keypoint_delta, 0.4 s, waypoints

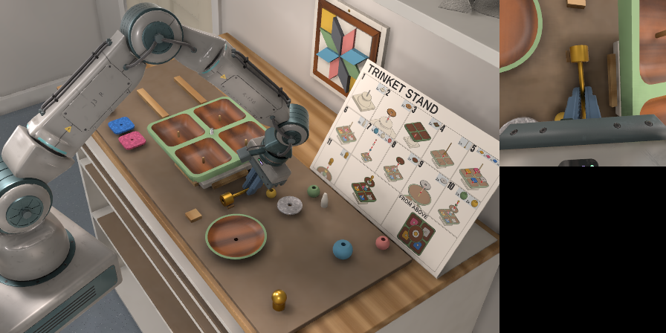R 1 961 1054, -39 91 14, -53 -34 78, 7. Base. Camera 995, 0 65 76, 100 0 0

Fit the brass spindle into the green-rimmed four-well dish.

R507469495508502506513508494 B500500500
